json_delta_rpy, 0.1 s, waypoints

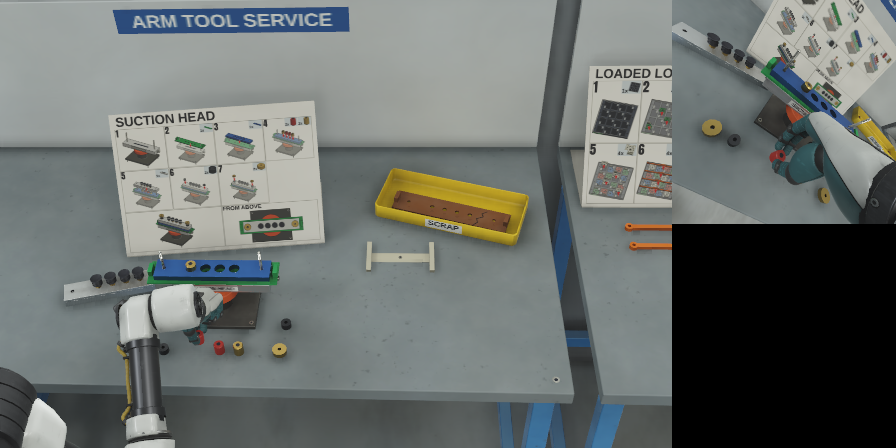R 451 -320 57, -1 0 -100, 100 -1 -1, 12, tips 15 32 125, 24 59 125, 6 59 126, -10 40 60, -21 39 54. Base. Camera -596 -686 1379, 71 6 -70, 4 -100 -5

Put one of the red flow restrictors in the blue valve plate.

{"arm": {"position": {"x": 28.2, "y": 1.1, "z": 55.7}, "rotation": {"roll": 0.1, "pitch": 0.1, "yaw": 0.0}, "grip": 0.00, "thumb": {"thumb_x": 0.8, "thumb_y": 11.4, "thumb_z": -2.9}, "index": {"index_x": -0.5, "index_y": -3.4, "index_z": -0.6}, "middle": {"middle_x": -0.3, "middle_y": -6.6, "middle_z": -2.9}, "ring": {"ring_x": -0.1, "ring_y": 0.6, "ring_z": -1.8}, "little": {"little_x": 0.2, "little_y": 0.9, "little_z": -1.7}}, "base": {"forward": -0.1, "left": 0.8, "turn_left": 0.0}}
